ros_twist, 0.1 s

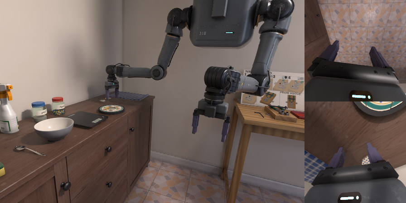R 135 -698 852, 0 0 -100, 95 -30 0, 67. L 455 95 905, 0 0 -100, 0 100 0, 94. Base. Camera 1053 193 1171, -84 -48 -26, -51 86 5

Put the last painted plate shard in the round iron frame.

right_twist: {linear: {x: -0.132, y: -0.228, z: -0.031}, angular: {x: -0.02, y: -0.02, z: 0.33}}
right_gripper: {position: 0.067}
left_twist: {linear: {x: 0.000, y: 0.000, z: 0.000}, angular: {x: 0.00, y: 0.00, z: 0.00}}
left_gripper: {position: 0.094}
cmd_vel: {linear: {x: 0.000, y: 0.000}, angular: {z: 0.00}}
